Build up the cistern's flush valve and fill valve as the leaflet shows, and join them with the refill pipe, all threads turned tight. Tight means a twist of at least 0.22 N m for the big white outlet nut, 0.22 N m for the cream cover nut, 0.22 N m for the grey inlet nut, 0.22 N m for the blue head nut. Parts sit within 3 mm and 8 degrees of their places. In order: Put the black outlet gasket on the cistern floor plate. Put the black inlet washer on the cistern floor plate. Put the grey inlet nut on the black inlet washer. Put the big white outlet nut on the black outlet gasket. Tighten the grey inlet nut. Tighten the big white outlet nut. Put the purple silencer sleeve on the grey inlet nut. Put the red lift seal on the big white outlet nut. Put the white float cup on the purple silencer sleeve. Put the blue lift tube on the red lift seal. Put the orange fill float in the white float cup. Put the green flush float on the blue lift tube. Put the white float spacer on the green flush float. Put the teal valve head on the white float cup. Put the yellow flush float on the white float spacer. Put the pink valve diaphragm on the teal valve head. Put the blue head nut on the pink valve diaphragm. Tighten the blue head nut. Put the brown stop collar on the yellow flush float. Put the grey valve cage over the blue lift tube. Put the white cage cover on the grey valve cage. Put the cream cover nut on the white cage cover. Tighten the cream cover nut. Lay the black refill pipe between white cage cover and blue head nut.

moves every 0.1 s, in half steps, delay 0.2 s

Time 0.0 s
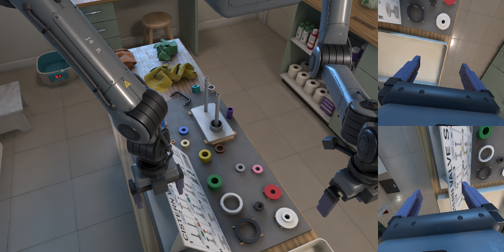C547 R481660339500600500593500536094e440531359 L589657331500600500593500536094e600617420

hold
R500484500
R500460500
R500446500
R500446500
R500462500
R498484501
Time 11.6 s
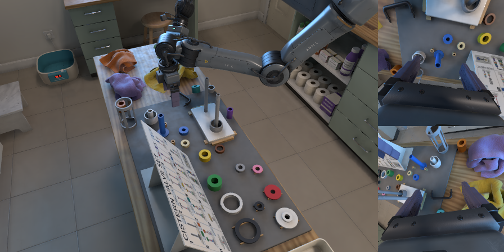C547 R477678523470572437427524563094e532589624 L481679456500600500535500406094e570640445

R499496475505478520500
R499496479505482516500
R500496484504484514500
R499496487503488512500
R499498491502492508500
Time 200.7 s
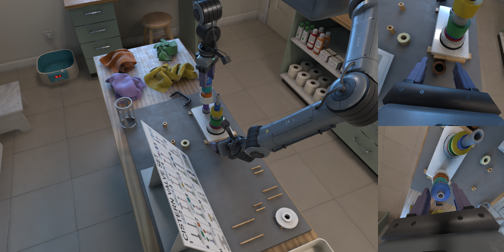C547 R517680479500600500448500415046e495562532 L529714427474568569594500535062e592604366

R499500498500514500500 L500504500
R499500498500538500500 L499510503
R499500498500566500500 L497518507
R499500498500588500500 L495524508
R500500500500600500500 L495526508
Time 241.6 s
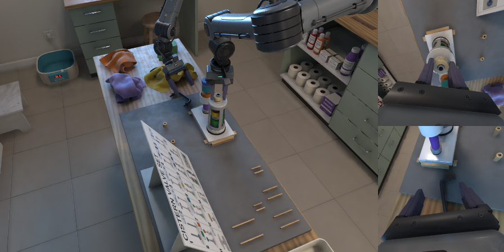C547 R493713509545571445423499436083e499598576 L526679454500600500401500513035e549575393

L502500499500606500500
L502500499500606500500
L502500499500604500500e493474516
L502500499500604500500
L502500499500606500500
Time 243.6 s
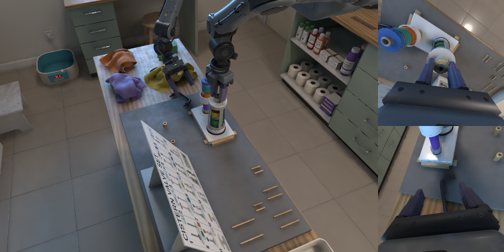C547 R493713509545571445423499436083e499598576 L526679454501600500560500420035e544558403

hold
hold
L499500498498500501512
hold
hold
hold
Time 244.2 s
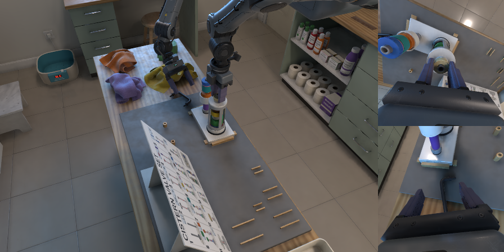C547 R493713509545571445423500436083e499598576 L526679454500600500552500415035e544557404

hold
hold
L501500502500474500500
L500500500501432502500
L500500500500404500500
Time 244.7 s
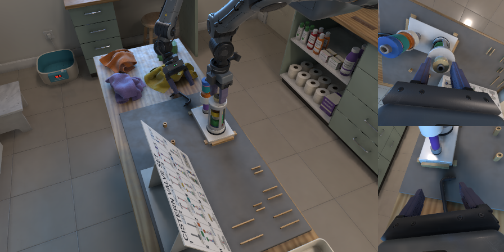C547 R493713509545571445423500436083e499598576 L526679454500600499553499415047e544557404

L500500500500394500500
L500500500500394500500
L502500499500394500500
L500500500500394500500
L499500503500394500500e506522487
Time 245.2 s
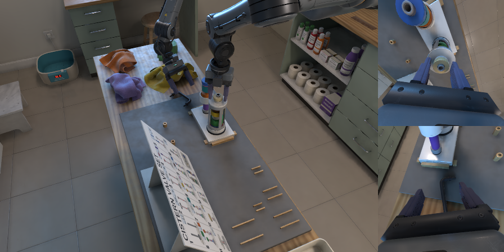C547 R493713509545571445423499436083e499598576 L526679454500600500599500484047e545564398

L500500500500394500500
L500500500500394500500
L500500500500394500500
L500500500500394500500
L500500500498394501500e504520495
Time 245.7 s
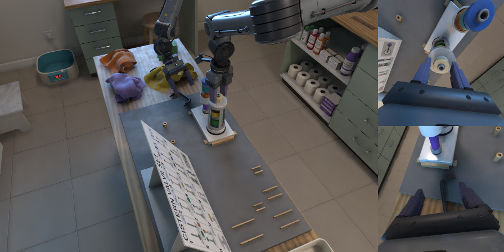C547 R493713509545571445423499436083e499598576 L526679454500600500564500576047e548572394

L500502500498394501500
L500500500500394500500
L500500500500394500500
L500500500500394500500e502508499
L500500500500394500500e498494501
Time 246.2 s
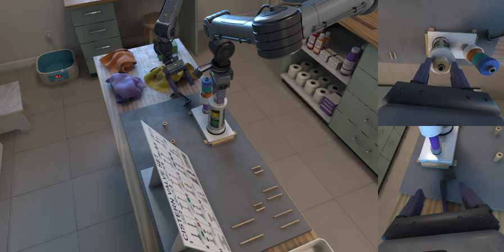C547 R493713509545571445423500436083e499598576 L526679454500600500468500595047e550579392

L500500500500394500500
L501500502500394500500e498498504
L502502499500394500500e498494501
L499500498500394500500e502506499
L500500500502394499500e500498500
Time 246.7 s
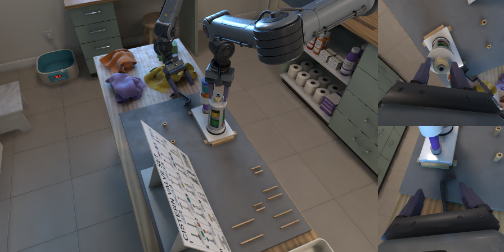C547 R493713509545571445423500436083e499598576 L526679454500600500402500522047e550580391

L500500500500394500500
L500500500500418500500e502506499
L501500502500460500500
hold
L500500500
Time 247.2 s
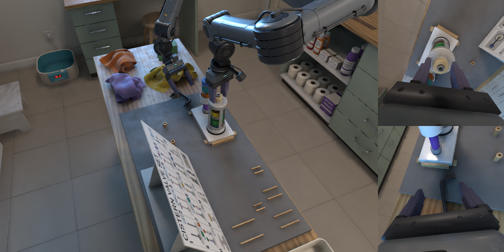C547 R493713509545571445423499436083e499598576 L526679454500600500426500433047e550581391

hold
L500500500500500500479
L500500500
hold
hold
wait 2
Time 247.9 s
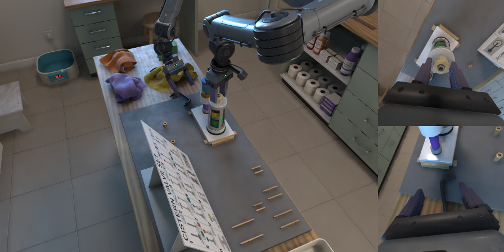C547 R493713509545571445423499436083e499598576 L526679454500600500429500430036e550581391

L500500500500514500500
L500500500500538500500
L500500500500564500500
L500500500500588500500
L500500500500602500500e492474507
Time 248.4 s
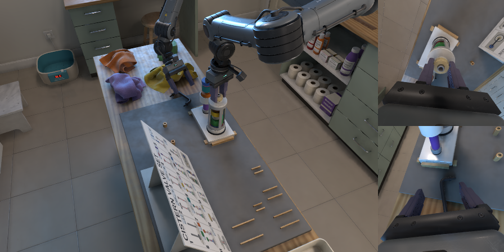C547 R493713509545571445423499436083e499598576 L526679454500600500420500440034e550581391

L500500500500606500500
L500500500500604500500
L500500500500604500500e493472511
L500500500499606498500
L502500499499606498500
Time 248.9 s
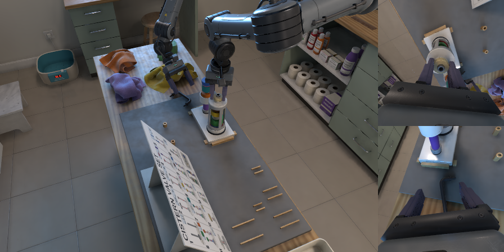C547 R493713509545571445423499436083e499598576 L526679454500600500404500529034e548575393

L502500499500604500500
L502500499500606500500e491470520
L502500499500606500500
L502500499500604500500
L502500499500604500500
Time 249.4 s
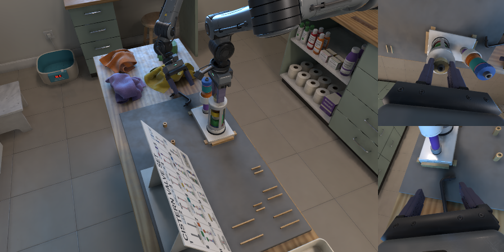C547 R493713509545571445423500436083e499598576 L526679454500600500475500597034e546567397

L502500499500606500500e497490507
L502500499500606500500
L502500499500606500500e501504497
L502500499500606500500
L501500497500604500500e502500496
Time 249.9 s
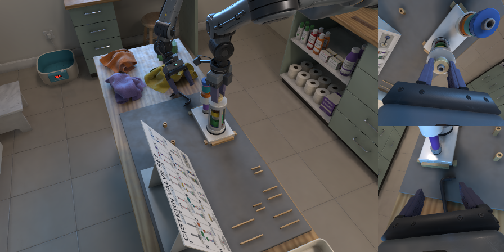C547 R493713509545571445423500436083e499598576 L526679454500600500569500572034e545562400

L501500497500604500500
L501500497500606500500e501502497
L501500497500606500500e501504497
L501500497500604500500
L501500497500594500500
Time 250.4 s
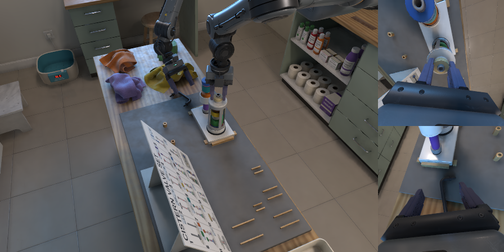C547 R493713509545571445423499436083e499598576 L526679454500600500598500479034e545562400

L501500497500572500500
L499500498500546500500
L499500498500520500500
hold
hold
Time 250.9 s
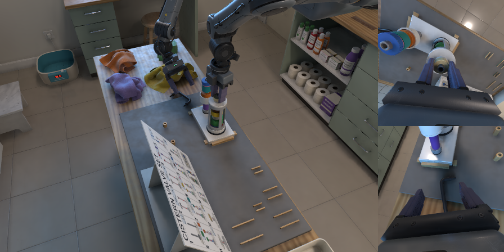C547 R493713509545571445423500436083e499598576 L526679454500600500557500418034e544559403

L499500498500500500513
hold
hold
hold
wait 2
L501500502500492500500
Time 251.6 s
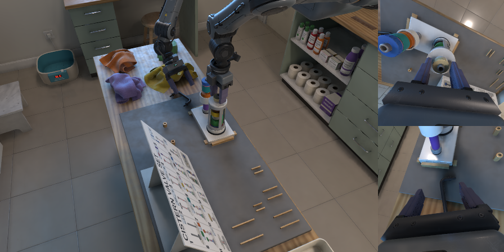C547 R493713509545571445423499436083e499598576 L526679454500600500555500416047e544559402

L500500500500454500500
L500500500500416500500
L500500500500400500500
L500500500500396500500
L501500502500396500500e504524491
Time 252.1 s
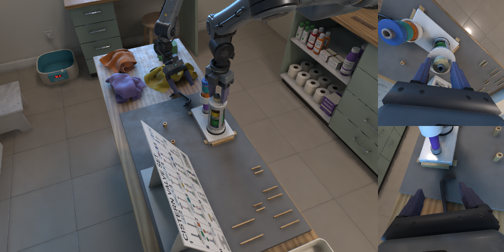C547 R493713509545571445423499436083e499598576 L526679454500600500580500440047e545561400

L501500502500396500500
L500500500500396500500
L502502499500396500500
L500500500500396500500
L498500501500396500500
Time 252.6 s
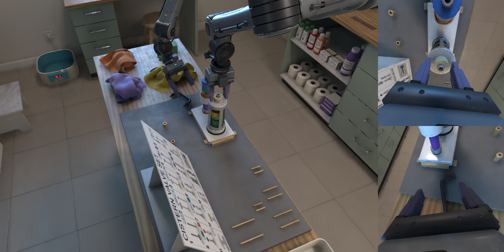C547 R493713509545571445423500436083e499598576 L526679454500600500594500535047e547569396

L500500500499396498500e505520492
L500500500500396500500
L500500500500396500500
L500500500500394500500
L500502500499394498500
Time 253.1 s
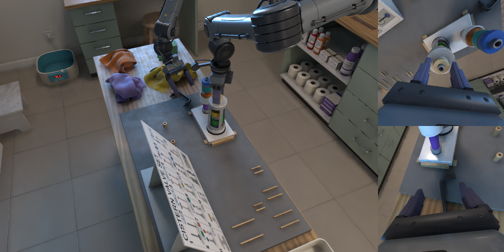C547 R493713509545571445423499436083e499598576 L526679454500600500521500598047e549576393

L500500500500396500500e505518497
L500500500500396500500e498494504
L500500500500396500500
L500500500500396500500e502506499
L502500499499396498500e496492505
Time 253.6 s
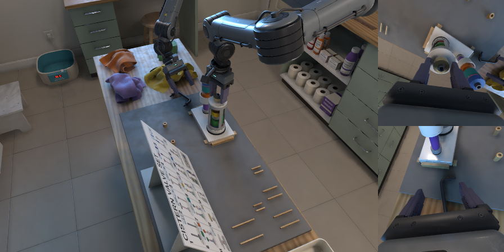C547 R493713509545571445423500436083e499598576 L526679454500600500428500569047e550581391

L500500500499396498500
L498500501500396500500e500500500
L502502499500396500500e498492501
L500500500500404500500
L501500502500440500500
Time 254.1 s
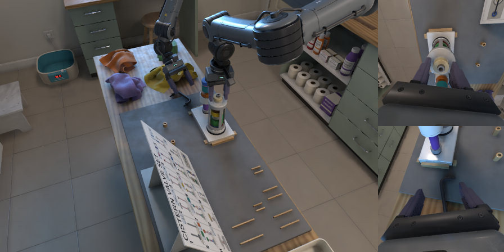C547 R493713509545571445423500436083e499598576 L526679454500600500403500476047e550581391

hold
hold
L497498499500500500500
R500500500500498500460 L498500501500500500479
R500500500500498500460 L500500500
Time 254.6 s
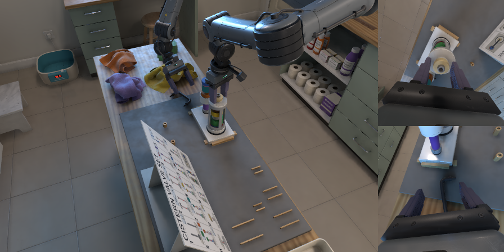C547 R493713509545571445423500436083e499598576 L526679454500600500424500435047e550582391

R500500500500500500460
hold
R500500500500500500462
hold
hold
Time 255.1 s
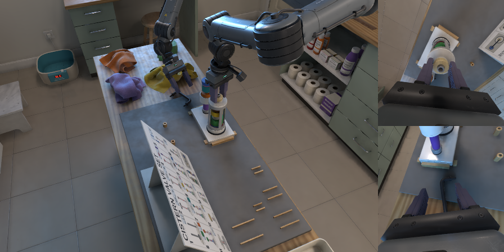C547 R493713509545571445423500436058e499598576 L526679454500600500424500435035e550582391

hold
hold
hold
R500502500 L500500500500504500500
R500508500 L500500500500526500500
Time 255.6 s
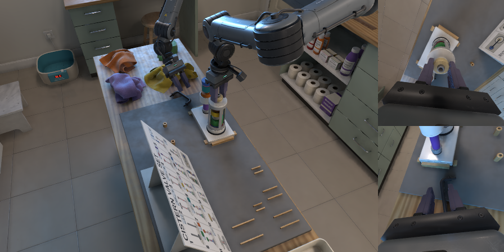C547 R493713509545571445423500436034e499598576 L526679454500600500424500435035e550582391

R499514498 L500500500500554500500
R501522497 L500500500500580500500e492478507
R501530497 L500500500500600500500
R500530500 L500500500500608500500
R500526500 L500500500500610500500e492470510
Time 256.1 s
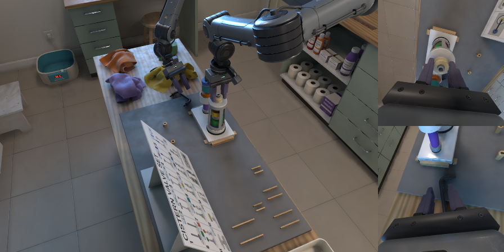C547 R493716509545571446423500436034e499601574 L526679454500600500405500468035e550579392

R500520500502502499500 L501500502500610500500
R500514500 L501500502500610500500
R500508500500500500500 L501500502500610500500
L503500501500612500500e492472514
L503500501500612500500
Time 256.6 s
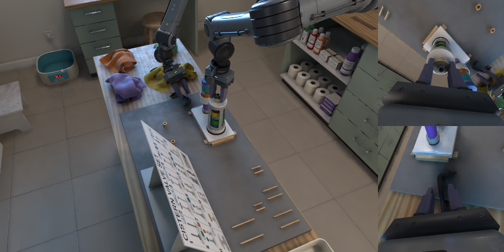C547 R493723508545571446423500436034e501606570 L526679454500600500426500567035e547572395

L502500499500610500500e493470516
L502500499500610500500
L502500499500610500500
L502500499500610500500e496490509
L502500499500612500500e500500500
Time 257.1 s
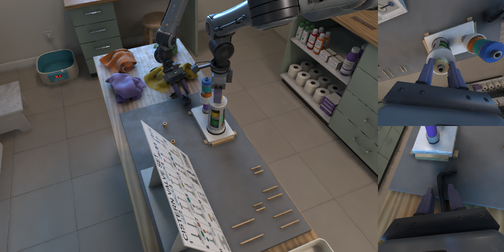C547 R493723509545571446423500436034e501607571 L526680454500600500523500597035e545564399

L502500499500612500500e500502500
L501500497500610500500e499498503
L501500497500610500500e500500500
L501500497500610500500e499500503
L501500497500610500500e502506496
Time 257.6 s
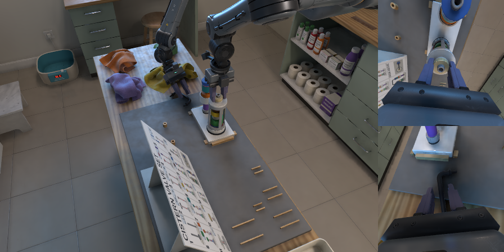C547 R492723509545571446423500436034e501606570 L526680454500600500596500527035e545563400

L501500497500608500500
L500500500500588500500
L503500501500566500500
L503500501500536500500
hold
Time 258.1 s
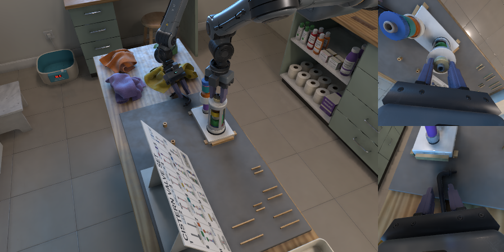C547 R492723509545571446423500436034e501607571 L526680454500600500576500435036e545561401

hold
L502500499500520500500
L502500499500536500500
L502500499500526500500
hold
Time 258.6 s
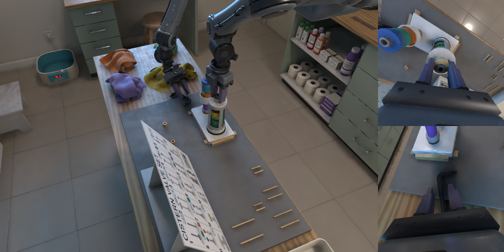C547 R493723509545571446423500436034e501607571 L526680454500600501560501420035e544560402

hold
R502500499500500500466 L503500501499504498513
hold
hold
hold
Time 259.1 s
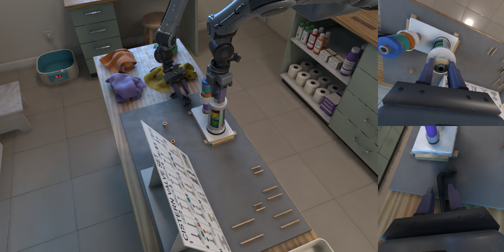C547 R492723509545571446423500436034e501607571 L526680454500600500552500414034e544559402

hold
hold
R500496500 L500496500
R500480500 L500482500
R500458496502500496500 L499466498
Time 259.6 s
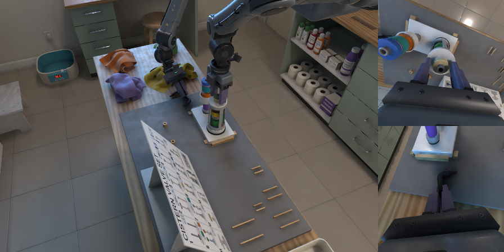C547 R493723509545571446423500436011e501606571 L526680454500600500551500414047e544559403

R501438478510502485500 L498458489500494500500
R504422460514506473500 L500460477500486500500
R506416445520506463500 L502468452500474500500
R509416441524506458500 L503476435500462500500
R515414435525508457500 L504488418500454500500
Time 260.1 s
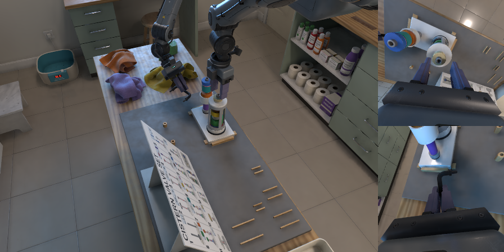C547 R493710504551569449422512439011e497598571 L526671451500600500555500416047e547553399

R523414437525508457500 L504500409500450500500e548496436
R528416439525506457500 L504510406500452500500e551516434
R533418438527506456500 L503516407500454500500e561548423
R539418441529506455500 L506522405500454500500e566556428
R546420444529506455500 L506524405500454500500e564548440
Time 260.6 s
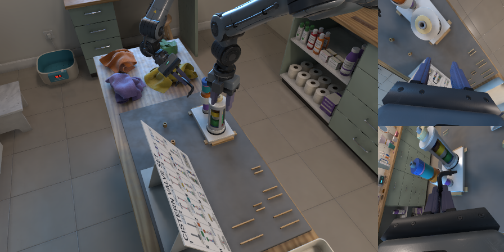C547 R498686487574554459432556453011e494591555 L527669429500600500585500447047e560552381

R554424446532504453500 L502520406498454501500e560544452
R560432452536504451500 L504518406499452498500e553530464
R559446455533504454500 L505514415500454500500
R556462462527502460500 L503510431498460501500e541518475
R543486470517502474500 L502506450500470500500e532522483
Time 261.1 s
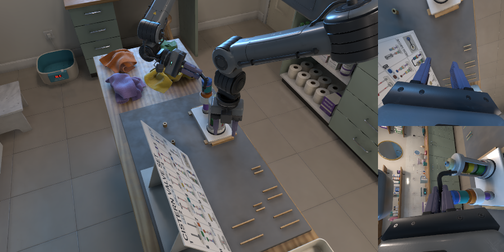C547 R512664472590528468464591479011e495590542 L528674402500600500599500490047e578564365

R525504476507502489500 L500504465500480500500e520514490
R512508488504500495500 L500502484500490500500
hold
L499500498
hold
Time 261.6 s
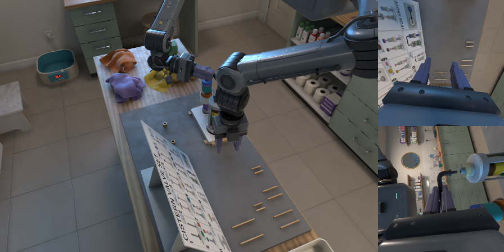C547 R522660464594513469485599494011e497596535 L529676389500600500599500516047e585568361

R500500500
hold
R500504500
R497510499497502499500
R499514498
R500516500
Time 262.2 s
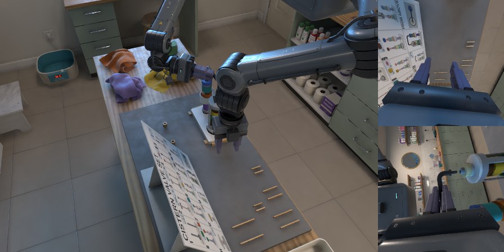C547 R521661464594513469485599494011e497596535 L529676389500600500599500516047e585568361

R500518500
R500522500
R500518500
R500508500
hold
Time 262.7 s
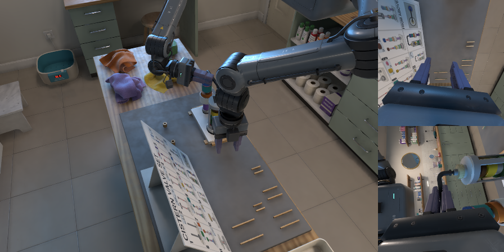C547 R521666464594512469485599493011e499599533 L529676389500600500599500515047e585568361

hold
R500500500500500500512
hold
hold
hold
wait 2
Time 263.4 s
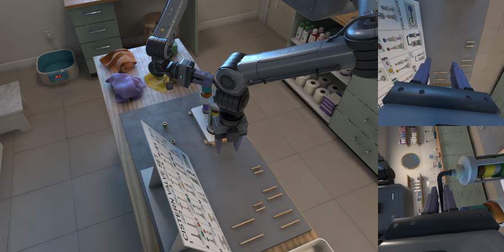C547 R521667464594512468485599494022e499599532 L529676389500600500599500515047e585568361

R490498503
R473496509
R463490513
R463480513
R472466512
